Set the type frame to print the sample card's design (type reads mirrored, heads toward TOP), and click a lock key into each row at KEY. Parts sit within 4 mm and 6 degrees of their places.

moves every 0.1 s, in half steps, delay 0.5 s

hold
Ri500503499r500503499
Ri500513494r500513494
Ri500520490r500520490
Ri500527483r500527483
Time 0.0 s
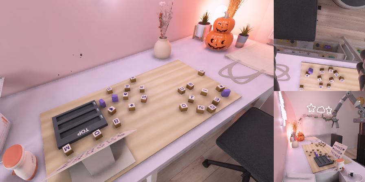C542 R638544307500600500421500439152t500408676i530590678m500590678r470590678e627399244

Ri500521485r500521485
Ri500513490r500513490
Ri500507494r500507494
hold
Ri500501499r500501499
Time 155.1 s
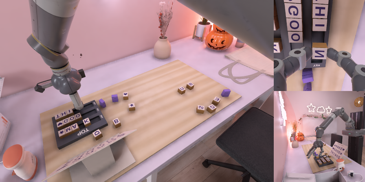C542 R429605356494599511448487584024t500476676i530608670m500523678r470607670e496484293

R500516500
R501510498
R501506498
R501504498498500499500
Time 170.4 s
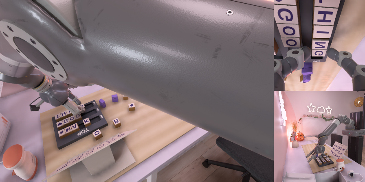C542 R429611357529591530443491582029t500472676i530607670m500524678r470615665e484507286

R595466504498518506500t500501500i500512492r500506495
R614482504496524505500t500500501i500512491m500502500r500506495
R618492505495526506500t500499500i500509493r500505496
R621496505493528508500i500506495r500505496
R621498505493532508500
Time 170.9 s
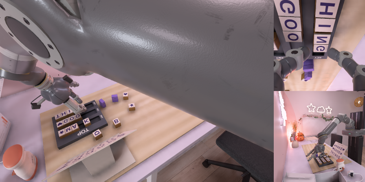C542 R432608357529591529445491583031t500471676i530607670m500525678r470615665e485501286

R619498506496532507500i500502498
R621500505496532507500
R621500505495534509500i500501499r500501499
R621498505496536510500
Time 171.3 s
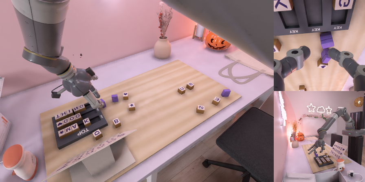C542 R455603358528593522459491591033t500471676i530620661m500527678r470621661e494482287

R621498505498536511500
R621498505498536511500
R621500505499534510500
R619500503499534510500
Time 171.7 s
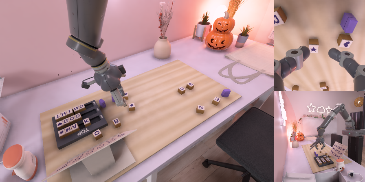C542 R482603359526596513482492598034t500470676i530624658m500527678r470624658e506470291

R619498503501534511500
R622498503502534510500
R622500503502532510500
R619500503503532508500
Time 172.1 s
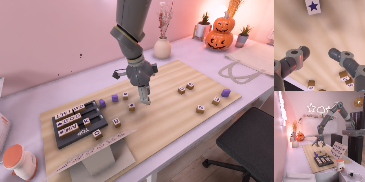C542 R508603360520598505510493599034t500470676i530625657m500527678r470625657e519461297

R622498503503530508500
R621498502503528508500
R619502500505526507500
R614506504503522505500
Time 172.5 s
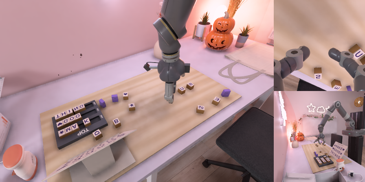C542 R535603361513599501536494593034t500470676i530625657m500527678r470625657e534456301

R597510502502516504500
R568516501503510503500
R540516500503506500500
R516508500
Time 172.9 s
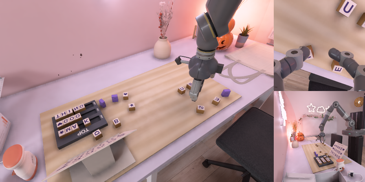C542 R561603362506600501557495582034t500470676i530625657m500527678r470625657e551453305

hold
hold
R498500499
R498508499
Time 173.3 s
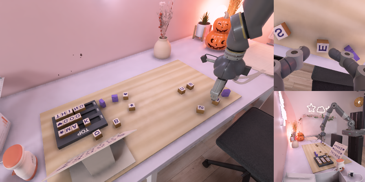C542 R582605363503600503567496574034t500470676i530625657m500527678r470625657e564454309

R499520502499502502500
R497528503
R499530502500502500500
R500524500
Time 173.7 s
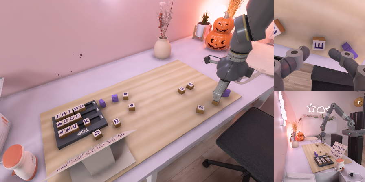C542 R584606363503600503568495573034t500470676i530625657m500527678r470625657e565454310

R500516500
R500508500
hold
hold
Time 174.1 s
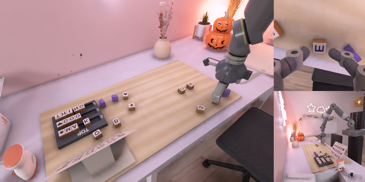C542 R583610363503600503569496573034t500470676i530625657m500527678r470625657e565457313

R500500500
Rt500505500m500494500
hold
Rt500505500m500494500
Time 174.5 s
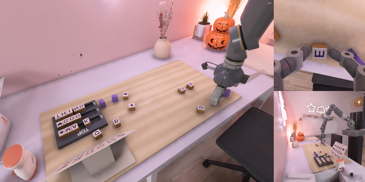C542 R583614364503600503569496572034t500470676i530625657m500527678r470625657e566459315

Rt500505500m500495499
Rt500502499i500499501m500495498r500499501
Rt500503499i500493506m500493498r500495505
Rr500493506
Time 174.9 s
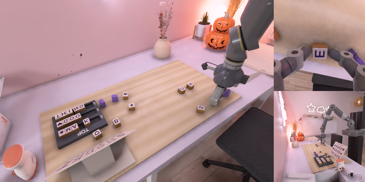C542 R583614363503600503569496572029t500472676i530625657m500525679r470625657e566459315

Ri500492506m500494498
Ri500492506m500495498r500496503
Ri500492506
Ri500493505r500501499
hold
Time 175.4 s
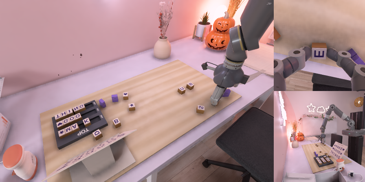C542 R583614363503600503569496572025t500474676i530623658m500522678r470624658e566459315

hold
R498500499
hold
hold
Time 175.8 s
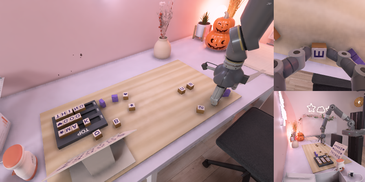C542 R583614363503600503569496572024t500474676i530613666m500522678r470613667e566459315

hold
R498468499
R490438499500494500500
R457432494500472500500
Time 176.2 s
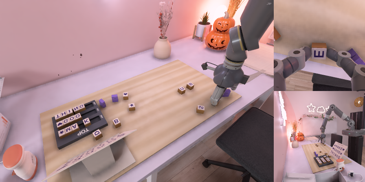C542 R583614363503600503569496572024t500474676i530609669m500522678r470611668e566459315

R423446488500446500500
R404468485501428498500
R400484484501420498500
R403496484500418500500
R408500486500418500500
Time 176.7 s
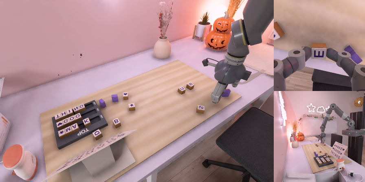C542 R582608363503600503568496574024t500474676i530609669m500522678r470611668e565455311

R414500486500418500500
R417500486502416501500
R420500488502416501500
R424500490500418503500
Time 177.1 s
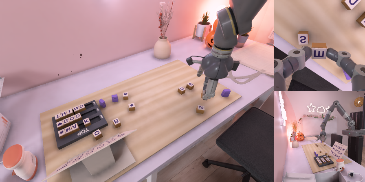C542 R563600360501600506524494597024t500474676i530609669m500522678r470611668e560448302

R424500490500418503500
R425500488500418503500
R425500488500418503500
R426500491500418503500
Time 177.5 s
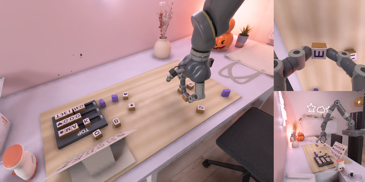C542 R544599356498600506460494592024t500474676i530609669m500522678r470611668e558447300

R426500491500418503500
R426500491500418503500
R425500488500416503500
R427500489499416502500
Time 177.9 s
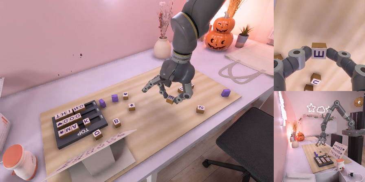C542 R527599354494600504413493550024t500474676i530609669m500522678r470611668e559449303

R424500490499418502500
R421500490497418503500
R420500488497418503500
R417500489499418502500
